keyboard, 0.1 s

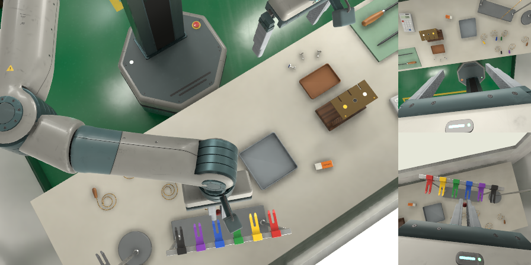R 43 794 -30, 6 94 -34, -98 0 -17, 11. L 180 647 341, 0 100 0, -85 0 -53, 128. Camera 1931, 0 98 20, 100 0 0

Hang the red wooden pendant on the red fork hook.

R> d14 w3 x11
